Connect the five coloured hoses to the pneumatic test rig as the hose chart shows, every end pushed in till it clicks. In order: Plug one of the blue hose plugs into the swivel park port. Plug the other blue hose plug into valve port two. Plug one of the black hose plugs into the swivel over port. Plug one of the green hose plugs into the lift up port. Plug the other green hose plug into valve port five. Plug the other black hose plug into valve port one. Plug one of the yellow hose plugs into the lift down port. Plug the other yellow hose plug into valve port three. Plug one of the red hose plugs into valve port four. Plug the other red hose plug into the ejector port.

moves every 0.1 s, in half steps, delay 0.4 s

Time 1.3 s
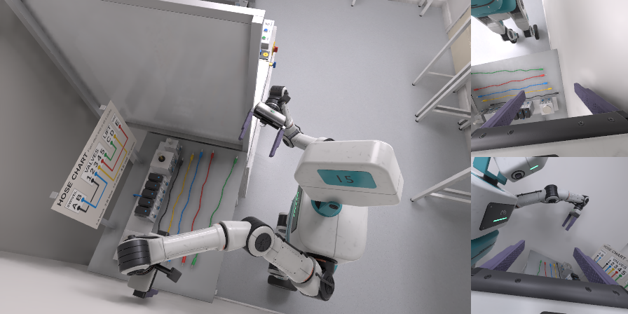C564 R523724372462507408414461532128e576788422 L449717267500600500473500404128e515681283

hold
B497500500
B488500499
B476500497
B464500496
B454500495
B446500494
B441501494
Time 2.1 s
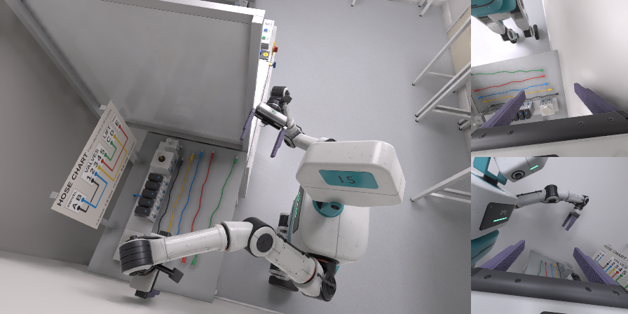C564 R526724371462507408414461532128e578788421 L451718266500600500473500404128e517681282

B438501494
B437500493
B438500493
B442500494
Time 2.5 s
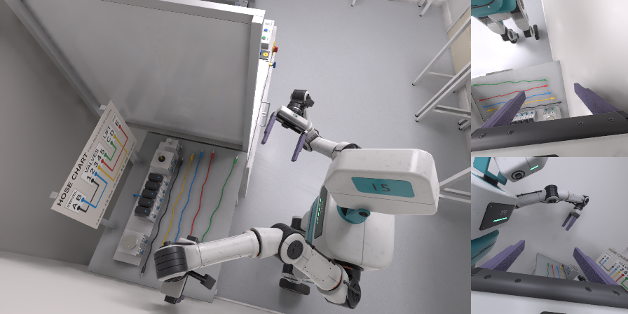C564 R548724366461507408414461534128e598788416 L471717263500600500471500404128e535681278

B449500495
B457500495
B467501496
B478501498
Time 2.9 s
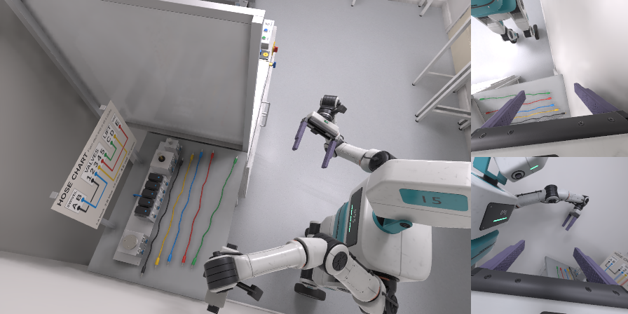C564 R576723359459507409415461535128e627788408 L498717258500600500469500405128e561681271

B490500499
B498499496
B501500486
B500500474
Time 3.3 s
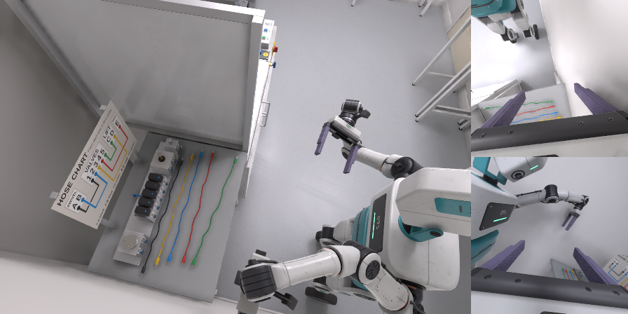C564 R594723355457507410416461537128e648788402 L514717254500600500468500405128e580681266

L502498502 B500500462
B499500452
R500500504 B499500442
R502500502 L500500502 B500500435
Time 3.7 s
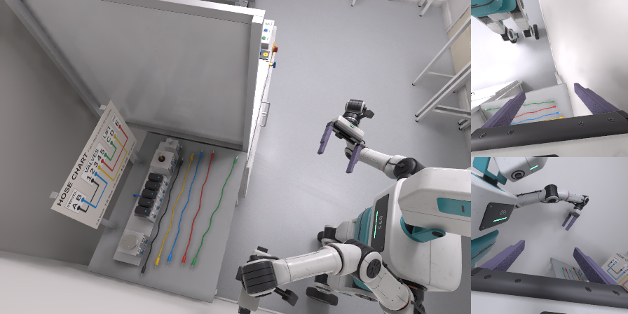C564 R596724356455507411417461539128e652788402 L514717258500600500465500406128e582681267

B500500430
B500500427
L500500500 B500500425
B500500425
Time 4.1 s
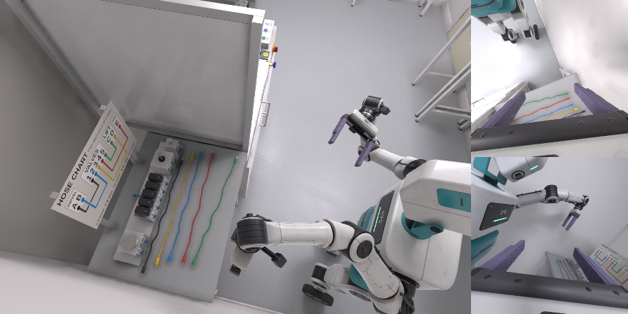C564 R608723366441507419424461552128e669788402 L511717282500600500451500413128e579681279

B500500428
L500500500 B500500434
B500500440
B500500448
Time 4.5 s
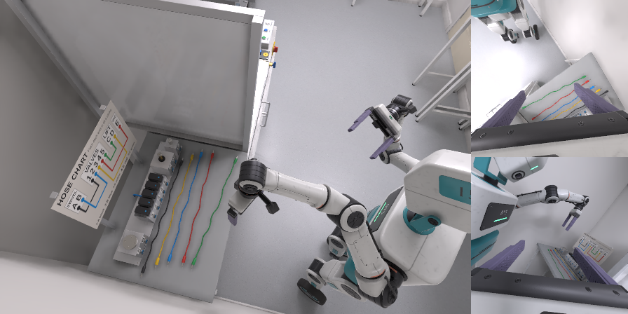C564 R627724377425507435438461568128e694788398 L513717317500600500432500426128e579682298

B500500459
L498500498 B500500470
B500500482
R498500498 L498500498
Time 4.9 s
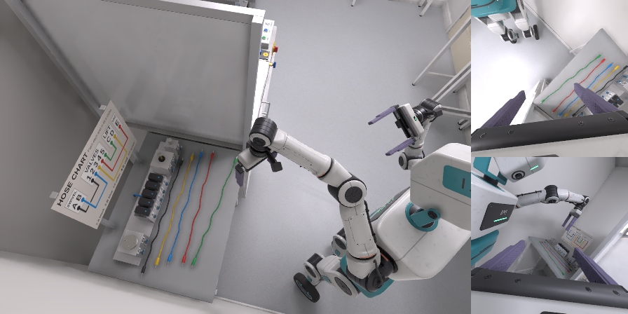C564 R646724382413507451452461579128e716788389 L522717346500600500419500441128e583682315

R496500500 L498500496 B506500502
B516500507
B527500511
B537500514
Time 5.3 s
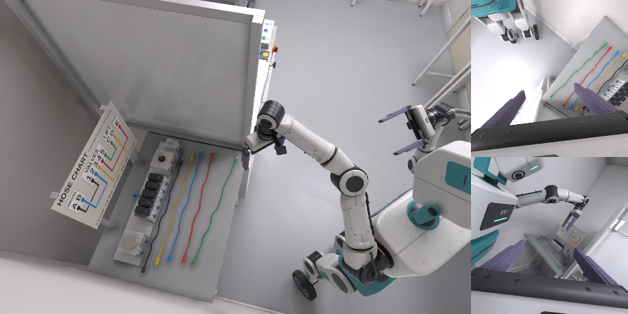C564 R653724383409507458459461582128e726788384 L527717357500600500415500448128e586682323

B546501518
B553501521
B558501524
B562501525
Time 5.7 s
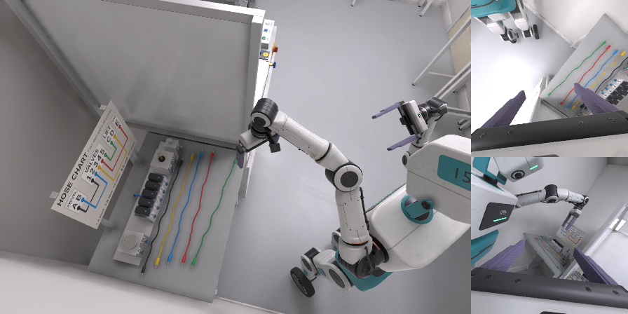C564 R646723390411507456457461581128e720788390 L521717360500600500416500446128e582681327

B564502526
B565502527
R498500498 B564502527
B561501525
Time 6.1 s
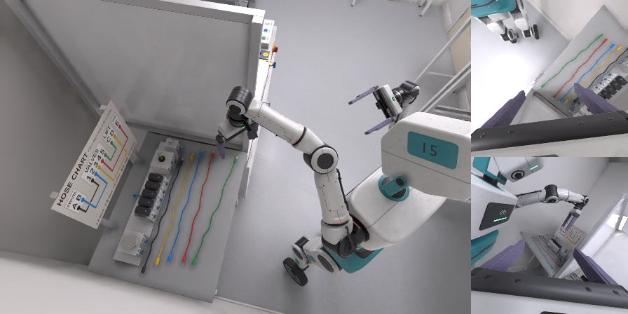C564 R626724409414507450451461578128e701788413 L503717371500600500420500440128e567681341

B557501523
B551501521
B543501518
B534501514
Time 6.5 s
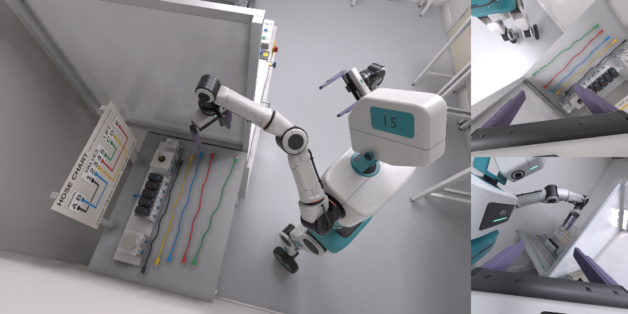C564 R600724429418507443445461574128e675788440 L480717382500600500425500434128e547681357

R504498498 B525500510
B515500506
hold
hold
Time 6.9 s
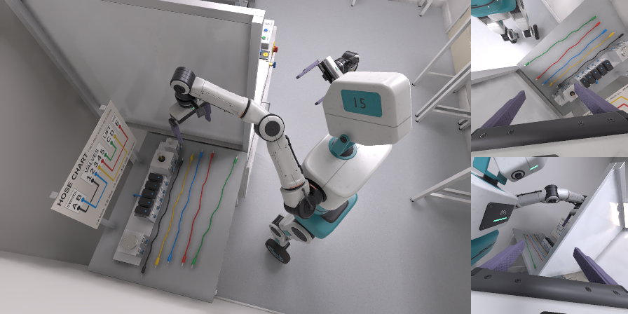C564 R579724443422507438440461570128e652788459 L463718388500600500429500429128e530681368

L495506486494500500460 B500500500
L483516473488500500460
L468526455480500499460
L462528435474500499500
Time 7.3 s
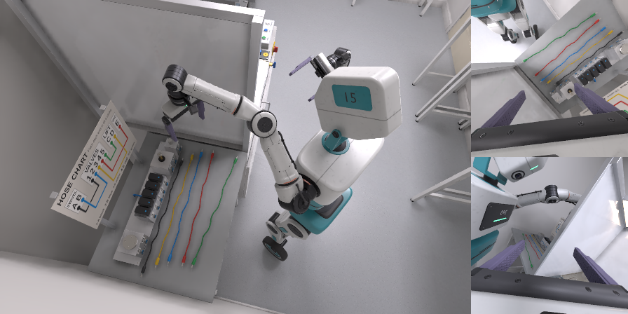C564 R574724446423507437439461569128e645788465 L459717390500600500430500428128e524681372

L459526419468498501500
L459522411464498501500
L459514409462496501500
L462506405462494501460
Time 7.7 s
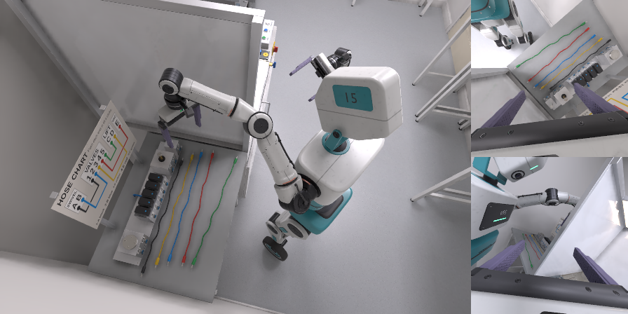C564 R574724446423507437440461569128e645788465 L454721382500599488430492429128e521684372

L468496405464494501460
L472488405464492501460e469520485
L475478407464490501464e471520481
L479472411464490503500e473518485
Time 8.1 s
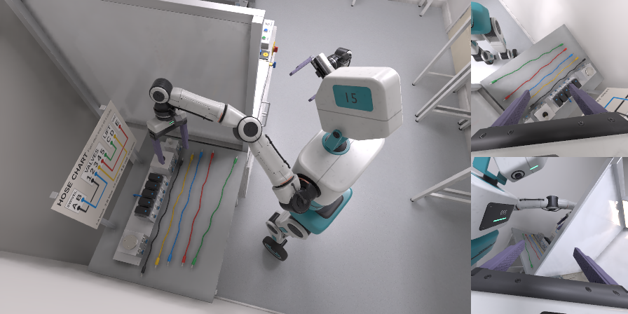C564 R574723446423507437440461569128e645788465 L445725363500593462432472432092e513691372

L485464413464490503500
L491458414464488503500
L495452418464486503500
L499448424464486503500
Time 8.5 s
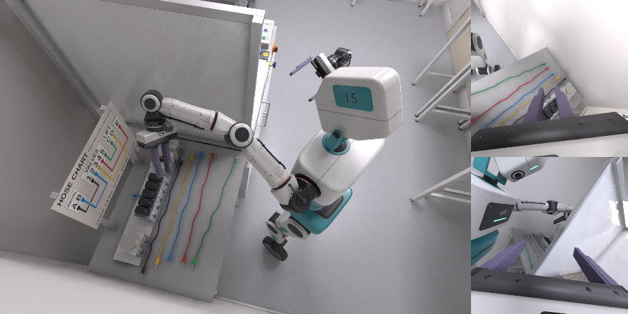C564 R574723446423507437440461569128e645788465 L438722342503579439437454438028e506696368

L503442428466486501500
L507438432466486501500
L512436436466484503500
L516434441466484503500
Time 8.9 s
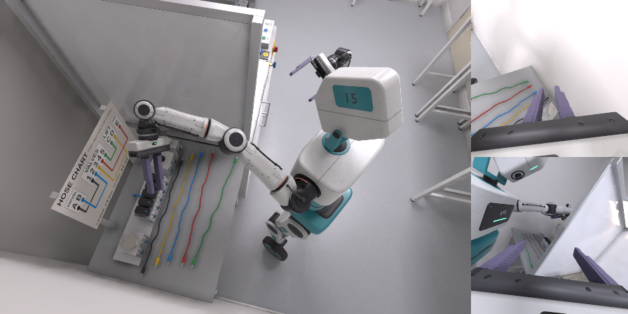C564 R574723446423507437440461569128e645788465 L436712323508560420444436447028e500699365

L520432445466484503500
L522428451466484503500
L526426457466482503500
L529428461468482503500
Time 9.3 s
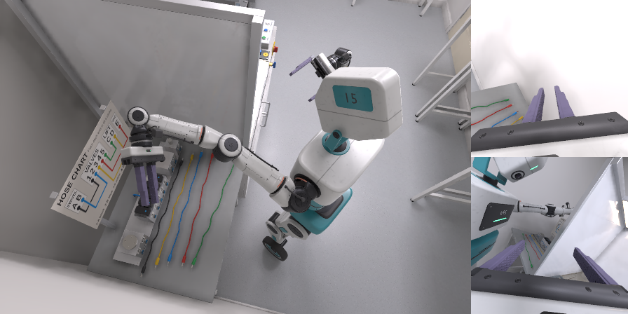C564 R574723446423507437440461569128e645788465 L438698308517538409451423459028e496702360

L531428467468482501500
L533426473468480501500
L533428479468480501500
L535430483468480501500
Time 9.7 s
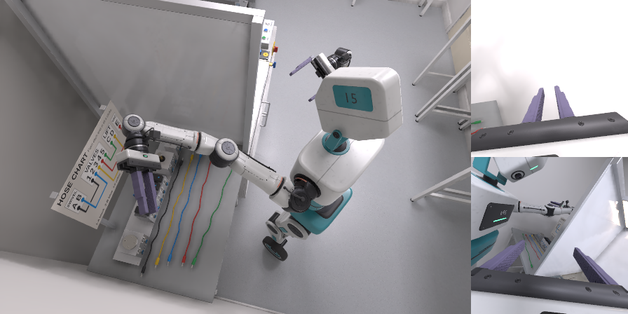C564 R574723446423507437440461569128e645788465 L444682297528515405458413473028e493703356

L538430491468480501500
L540430495468478501500e495494478
L540434499470478501500
L538436503470478501500
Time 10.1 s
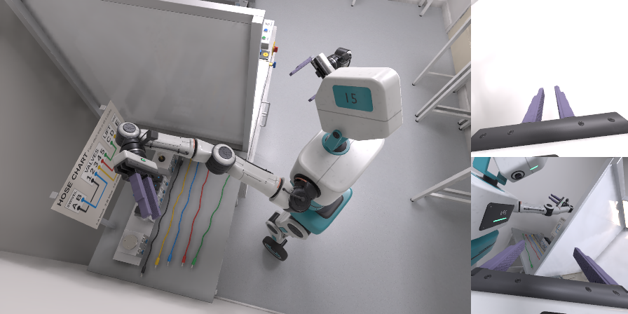C564 R574723446423507437439461569128e645788465 L451666292542494410463408489028e490704350

L538438509470476499500
L538442513472476499500
L537446517472476499500
L535448521470476499500
